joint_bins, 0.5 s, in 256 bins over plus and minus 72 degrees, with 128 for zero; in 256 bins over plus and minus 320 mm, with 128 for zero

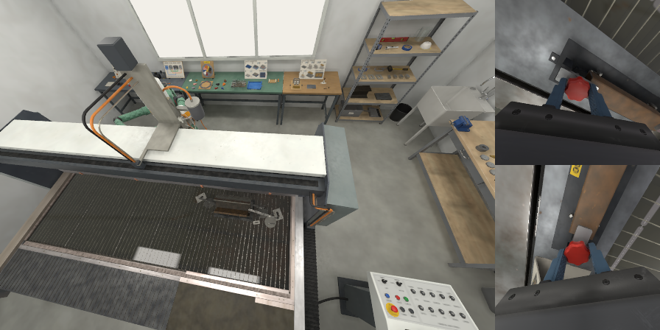R joints 125 75 -112 109 -79 98 119, 668 -523 101, 0 0 -100, 100 6 0, 42. L joints 100 0 -85 69 97 -97 -121, 817 -258 100, 0 0 -100, -19 -98 0, 41. Torso joints 461. Base. Camera 2764 631 1934, -49 10 -86, 35 93 -9

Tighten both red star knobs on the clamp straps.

127 128 129 128 128 128 89 121 129 128 127 128 129 129 167 129 128 128 128 128
